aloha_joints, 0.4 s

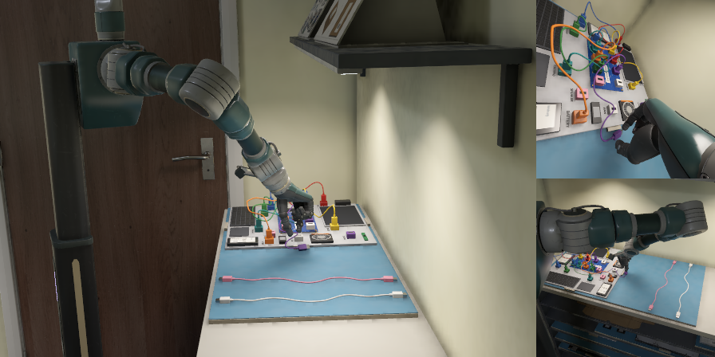R joints 83 75 -127 114 24 -25 52, 441 -281 72, 5 -11 -99, 88 47 -1, 10, tips 15 29 124, 15 65 125, 6 44 75, -10 40 66, -21 39 60. Torso joints 856. Camera -222 -1780 593, 36 91 -23, 93 -37 -3
[1.457, 1.304, -2.215, 1.983, 0.422, -0.428, 0.912, 0.10, 0.015, 0.029, 0.124, 0.015, 0.065, 0.125, 0.006, 0.044, 0.075, -0.010, 0.040, 0.066, -0.021, 0.039, 0.060, 0.856]

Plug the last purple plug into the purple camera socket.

[1.347, 1.332, -2.093, 1.982, 0.458, -0.447, 1.142, 0.10, 0.015, 0.029, 0.124, 0.015, 0.065, 0.125, 0.006, 0.044, 0.075, -0.010, 0.040, 0.067, -0.021, 0.039, 0.060, 0.856]
